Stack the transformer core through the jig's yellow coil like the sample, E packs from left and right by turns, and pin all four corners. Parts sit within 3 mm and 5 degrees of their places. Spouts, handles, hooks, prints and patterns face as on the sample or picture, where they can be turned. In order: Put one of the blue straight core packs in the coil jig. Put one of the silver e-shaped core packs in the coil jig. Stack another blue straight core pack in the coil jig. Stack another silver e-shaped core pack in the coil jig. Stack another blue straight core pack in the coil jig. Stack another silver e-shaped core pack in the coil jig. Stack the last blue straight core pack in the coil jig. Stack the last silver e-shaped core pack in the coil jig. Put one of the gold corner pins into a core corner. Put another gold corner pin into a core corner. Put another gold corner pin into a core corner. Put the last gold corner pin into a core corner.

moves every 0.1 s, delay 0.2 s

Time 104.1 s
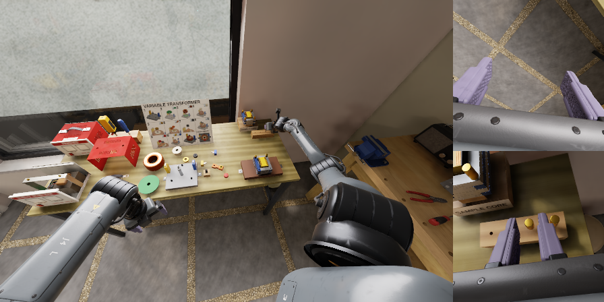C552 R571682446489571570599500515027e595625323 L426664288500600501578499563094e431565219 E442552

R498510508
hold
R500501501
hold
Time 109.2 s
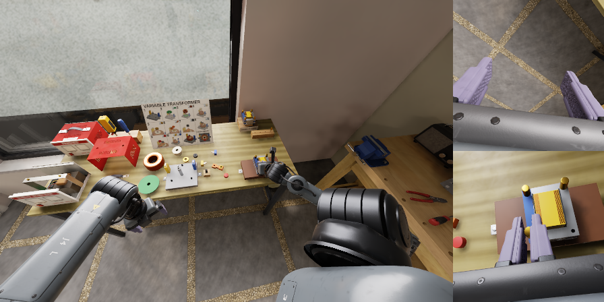C552 R547676365489571570599500515012e621629268 L426664288500600501578499563094e431565219 E442552

R500505500
R500505500
R500506500
R500506500
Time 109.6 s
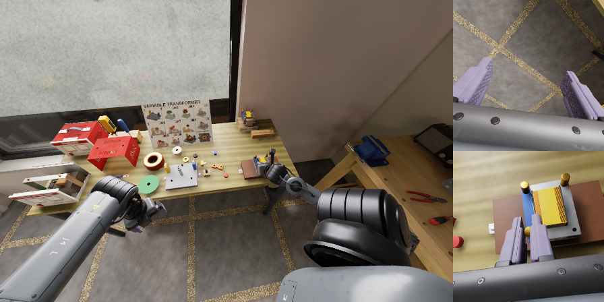C552 R547678365489571570599500515012e621629268 L426664288500600501578499563094e431565219 E442552

R500505500
R500505500
R500505500
R500505500
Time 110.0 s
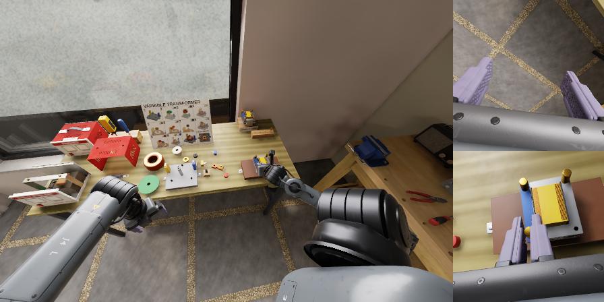C552 R547681365489571570599500515012e621629269 L426664288500600501578499563094e431565219 E442552

R500505500
R500506500
R500505500500500500510
R500503500
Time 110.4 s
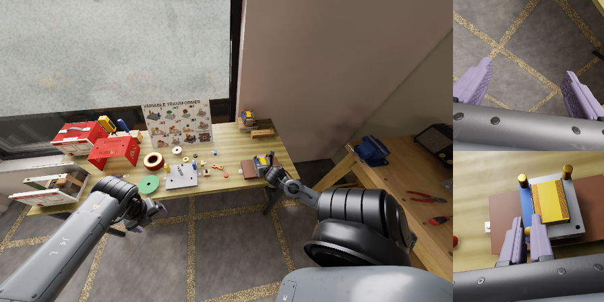C552 R547683365489571570599500515012e621630269 L426664288500600501578499563094e431565219 E442552

Re498502498
hold
hold
hold
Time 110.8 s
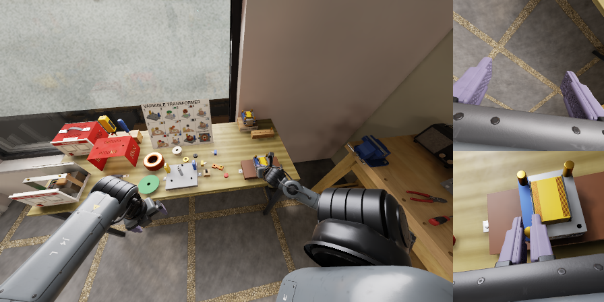C552 R547684365489571570599501515017e620630269 L426664288500600501578499563094e431565219 E442552

hold
hold
R501491501500500500506
R502484505
R508488520
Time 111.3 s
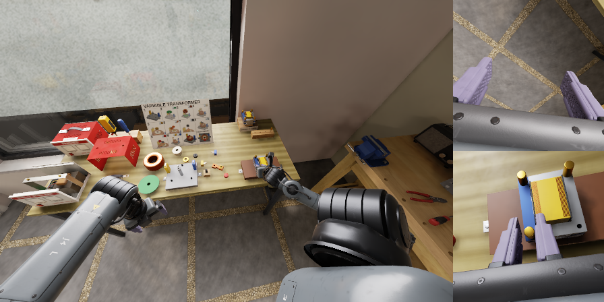C552 R547684365489571570599500515027e621630269 L426664288500600501578499563094e431565219 E442552

R514494536e491509510
R518496544e488511516
R520497546e489508523
R520497547e491504529
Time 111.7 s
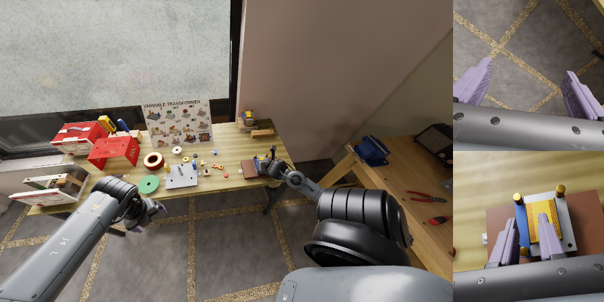C552 R551679376489571570599500515028e618633273 L426664288500600501578499563094e431565219 E442552

R520497547e492501531
R520497547e492499532
R520497546e493496534
R519497546e493493535
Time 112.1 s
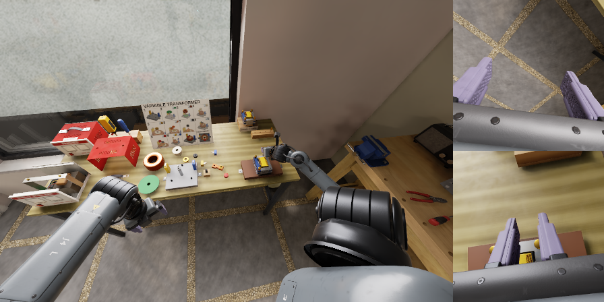C552 R560678398489571570599501515028e614634286 L426664288500600501578499563094e431565219 E442552

R519497547e491491535
R519497546e490490535
R519498545e490488535
R519499544e489486535
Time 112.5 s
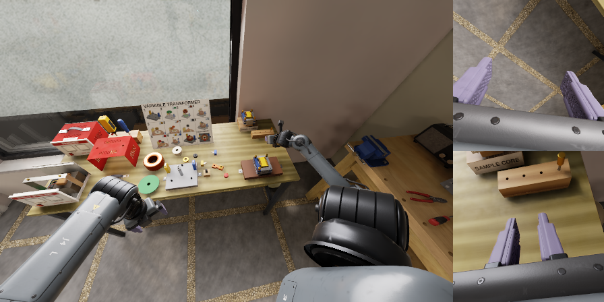C552 R569677419489571570599501515028e610630302 L426664288500600501578499563094e431565219 E442552

R518500542e487485534
R516504539e485484533
R514507534e483485531
R510510522e486491520
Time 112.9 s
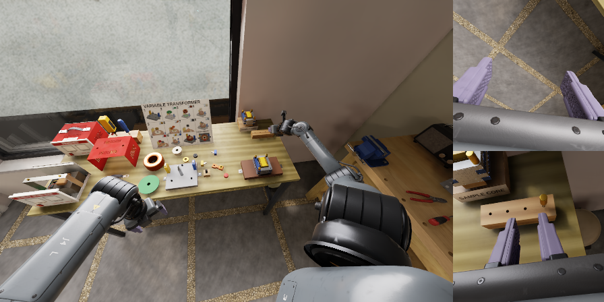C552 R577677438489571570599501515028e604623318 L426664288500600501578499563094e431565219 E442552

R505513509e491498509
R501510501
hold
hold
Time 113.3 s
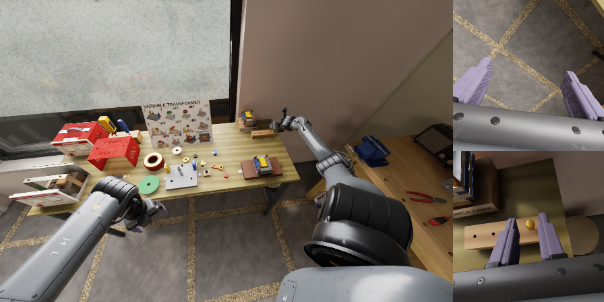C552 R581682446489571570599501515028e600621323 L426664288500600501578499563094e431565219 E442552

R499507505
R498514510
R497513511
R498509508
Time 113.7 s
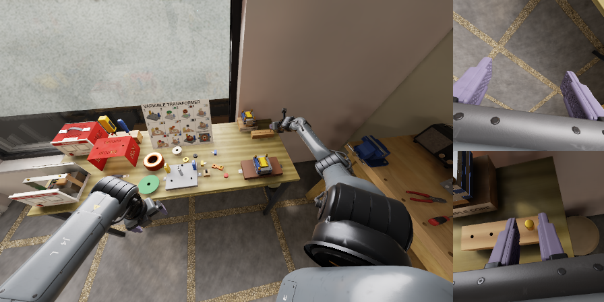C552 R580684448489571570599500515028e596620326 L427664288500600501578499563094e431565219 E442552

R500505503
hold
R500500500
R500500500500500500472
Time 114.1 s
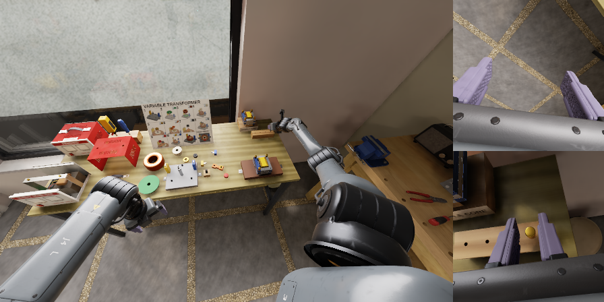C552 R580687451489571570599500515028e593620329 L426664288500600501578499563094e431565219 E442552

hold
R500500500
hold
hold
hold
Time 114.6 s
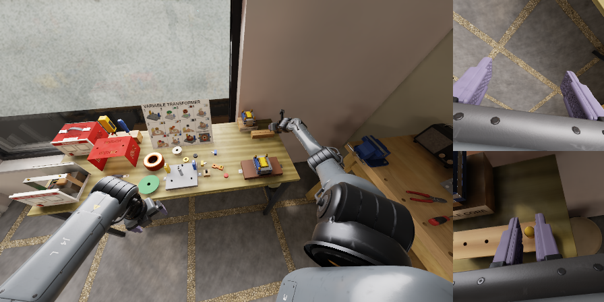C552 R580687451489571570599500515013e593620329 L426664288500600501578499563094e431565219 E442552

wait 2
R500488500
R500475500
R500467496
R497468489e519501487
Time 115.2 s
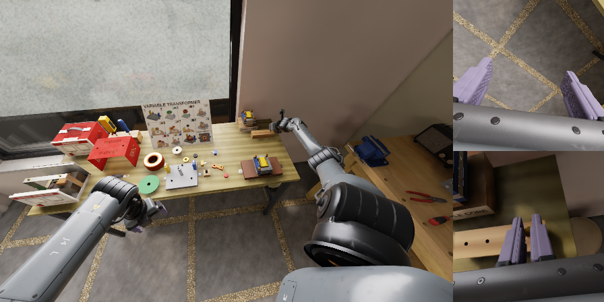C552 R580685451489571570599500515012e594619328 L426664288500600501578499563094e431565219 E442552

R493479471e522512474
R491490454e525520461
R491495447e523520456
R490495447e519518457
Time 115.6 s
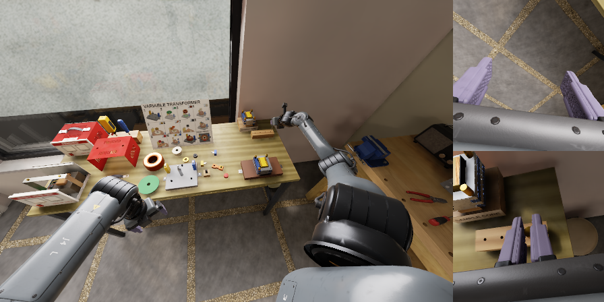C552 R578672442490571570599500515012e606623316 L426664288500600501578499563094e431565219 E442552

R490494448e515515458
R489495447e513513458
R489496447e510510459
R489496447e508508459
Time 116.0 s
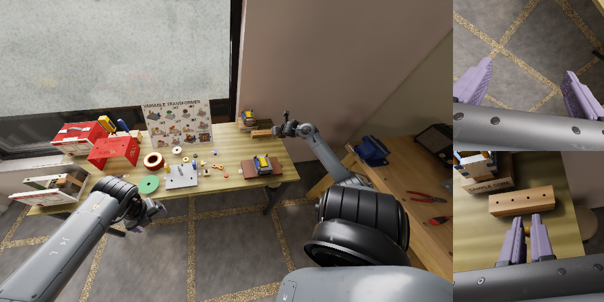C552 R574669421490571570599500515012e612628302 L426664288500600501578499563094e431565219 E442552

R489495448e507506459
R489497448e506504459
R489498449e505502459
R489499451e503501459
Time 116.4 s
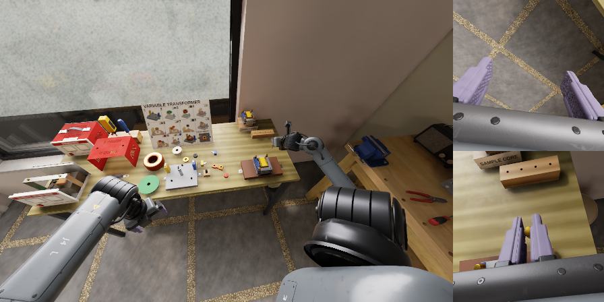C552 R569666394490571570599500515012e618632278 L426664288500600501578499563094e431565219 E442552

R490502454e501499459
R491505459e499498459
R494510473e496499469
R497513488e495501482
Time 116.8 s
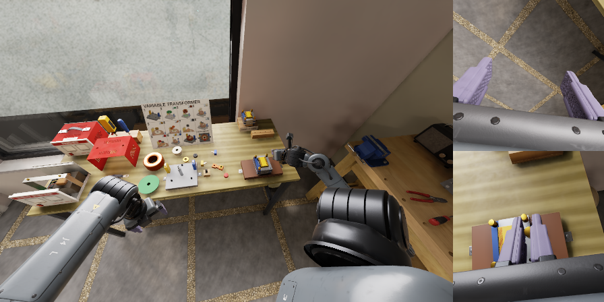C552 R565666373489571570599500515012e619632260 L426664288500600501578499563094e431565219 E442552

R499508497
hold
R500501500
hold
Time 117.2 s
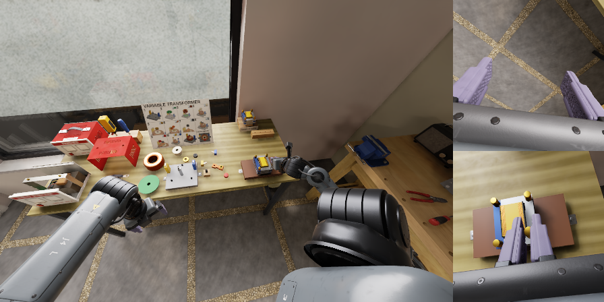C552 R564670368489571570599500515012e617632254 L426664288500600501578499563094e431565219 E442552

hold
hold
R500502500
R500504500
R500506500
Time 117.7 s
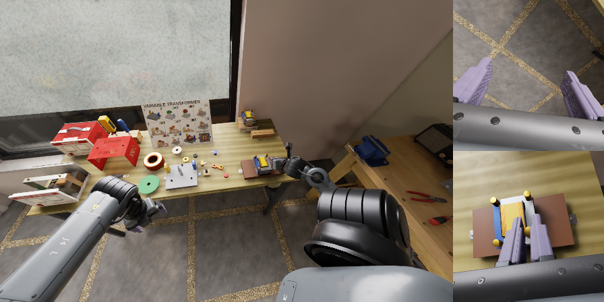C552 R564670368489571570599500515012e617632254 L426664288500600501578499563094e431565219 E442552

R500506500
R500505500
R500505500
R500505500
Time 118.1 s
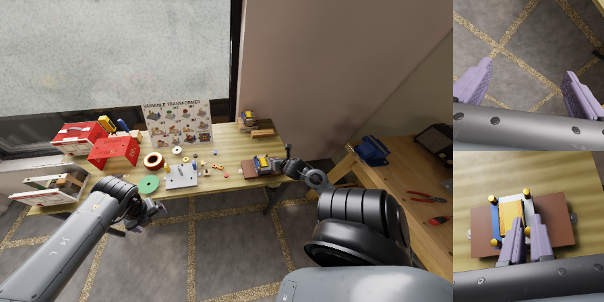C552 R564673368489571570599500515012e617632253 L426664288500600501578499563094e431565219 E442552

R500506500
R500506500
R500505500
R500505500
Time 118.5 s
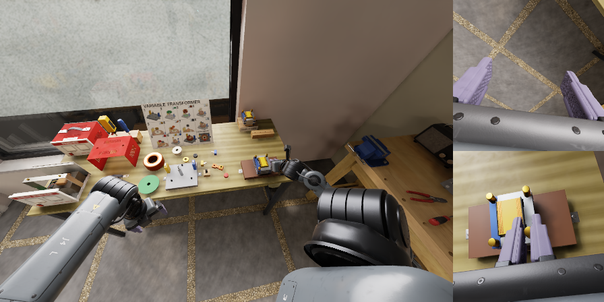C552 R564675368489571570599501515012e616633253 L426664288500600501578499563094e431565219 E442552

R500505500
R500505500
R500505500
R500506500
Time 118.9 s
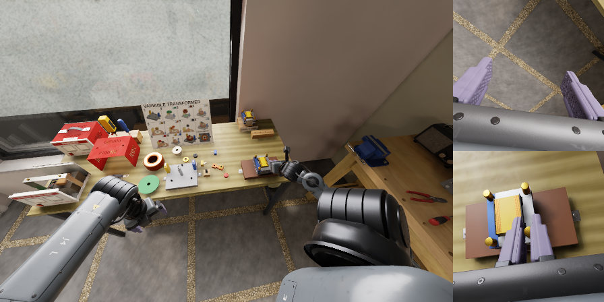C552 R564677368489571570599500515012e616633252 L426664288500600501578499563094e431565219 E442552

R500506500
R500505500
R500505499
R500505499
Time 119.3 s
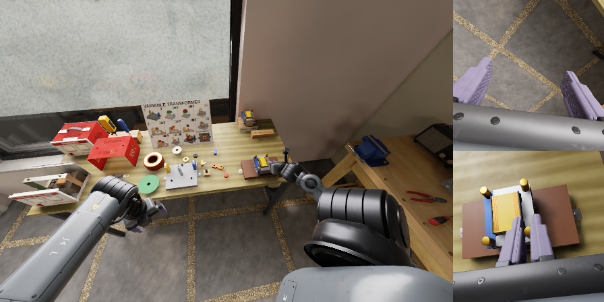C552 R564680368489571570599501515012e615633252 L426664288500600501578499563094e431565219 E442552

R501506500
R500506500
R500505500
R500505500500500499510
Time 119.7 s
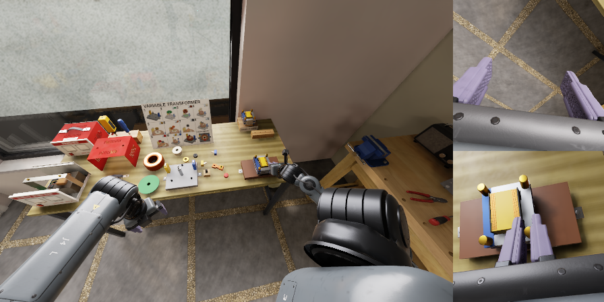C552 R564683368489571570599501515012e615634252 L426664288500600501578499563094e431565219 E442552

R501503500500500500509
hold
hold
R500500500
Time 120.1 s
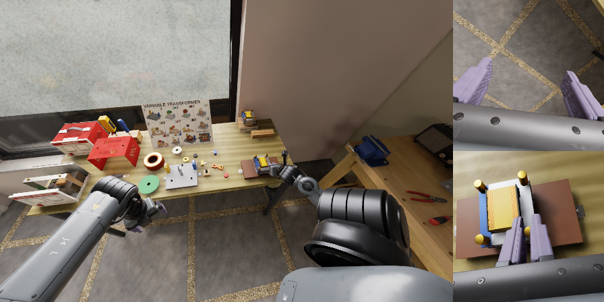C552 R564684368489571570599501515013e615634252 L426664288500600501578499563094e431565219 E442552

hold
hold
hold
R500489499e500499500
R499476498e502497501
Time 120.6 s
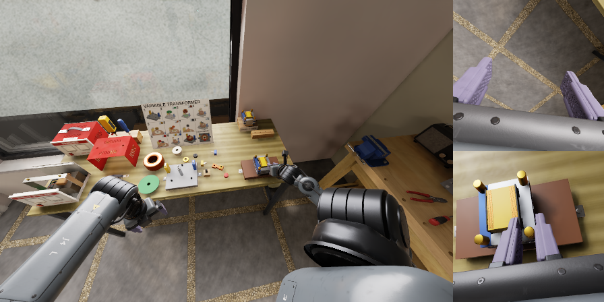C552 R564684368489571570599501515021e614634252 L426664288500600501578499563094e431565219 E442552

R495465496e505496503
R489457493500500500540e506496509
R481455490499500500540e505499518
R476457489499500500540e503502532
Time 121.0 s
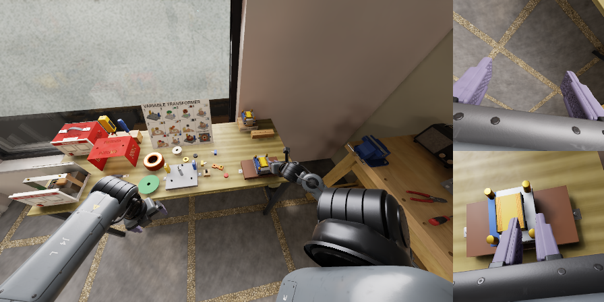C552 R562672366489571570599501515021e616632253 L426664288500600501578499563094e431565219 E442552

R478465491500500500540e503502543
R483474494500500500540e505498551
R491486497500500500540e503496539
R498496499500500499540e501497517
